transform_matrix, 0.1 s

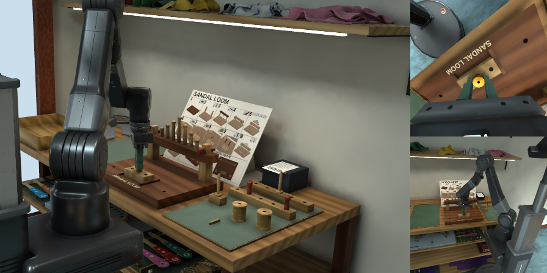R 421 254 80, 0 0 -100, 50 87 0, 25. Base. Camera -524 -1056 626, 66 70 -26, 73 -68 5
matrix: -0.867 0.498 0.002 0.421 0.498 0.867 0.000 0.254 -0.001 0.001 -1.000 0.080; gripper: 0.025
base: 0.000 0.000 0.000

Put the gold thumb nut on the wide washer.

matrix: -0.867 0.498 0.002 0.421 0.498 0.867 0.000 0.254 -0.002 0.001 -1.000 0.077; gripper: 0.000
